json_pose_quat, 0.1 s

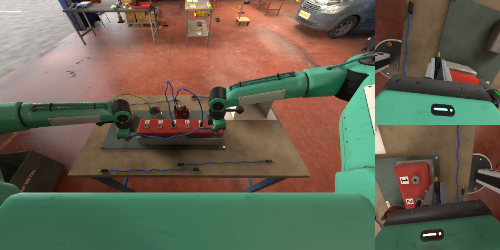R 491 -147 186, -2 -14 -99, -99 -12 4, 14. L 476 315 142, -1 23 -97, 100 8 1, 14. Base. Head 0 53. Camera 130 0 710, 60 0 -80, 0 -100 0
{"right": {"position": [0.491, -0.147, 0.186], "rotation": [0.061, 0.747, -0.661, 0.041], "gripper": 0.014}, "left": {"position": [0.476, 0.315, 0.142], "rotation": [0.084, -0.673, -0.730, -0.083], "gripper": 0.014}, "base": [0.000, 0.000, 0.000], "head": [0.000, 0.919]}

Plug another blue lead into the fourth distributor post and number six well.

{"right": {"position": [0.541, -0.146, 0.216], "rotation": [-0.003, 0.767, -0.641, -0.031], "gripper": 0.000}, "left": {"position": [0.499, 0.283, 0.169], "rotation": [0.015, -0.668, -0.744, -0.017], "gripper": 0.000}}
